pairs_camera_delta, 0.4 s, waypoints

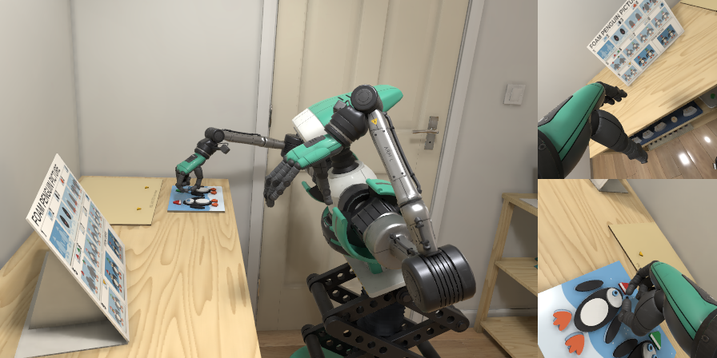R -278 48 1546, -7 95 29, -79 12 -60, 1, tips 17 34 106, 19 57 108, 7 44 68, -10 41 61, -21 40 55. L 59 38 873, -8 95 29, 99 4 15, 96, tips 15 12 123, 21 -106 124, 4 -106 125, -13 -107 122, -28 -104 102. Base. Camera 561, 7 -95 -29

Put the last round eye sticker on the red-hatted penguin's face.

R: position x=+0 y=+7 z=+2 rotation rx=-0.1 ry=-0.1 rz=-0.4 grip=-1 thumb thumb_x=+0 thumb_y=+1 thumb_z=-1 index index_x=+0 index_y=-1 index_z=-1 ring ring_x=+0 ring_y=+0 ring_z=+0 little little_x=+1 little_y=+0 little_z=+0 | L: position x=+0 y=+0 z=+0 | base forward=+0 left=+0 turn_left=+0.0
